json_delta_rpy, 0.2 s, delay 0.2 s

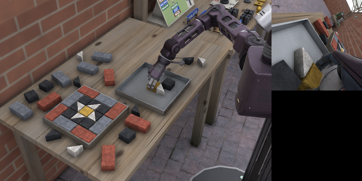R 466 -222 32, 23 -10 -97, 41 91 1, 45, tips 12 10 104, 20 68 106, 6 68 106, -9 35 47, -18 35 43. Base. Camera 372 951 1002, 12 -75 -65, -99 -16 0

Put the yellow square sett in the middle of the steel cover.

{"arm": {"position": {"x": 0.3, "y": 0.0, "z": 4.3}, "grip": 0.69, "thumb": {"thumb_x": 0.0, "thumb_y": -4.9, "thumb_z": 0.0}, "index": {"index_x": 0.7, "index_y": 5.0, "index_z": -0.1}, "middle": {"middle_x": 0.2, "middle_y": 4.8, "middle_z": 0.0}}}
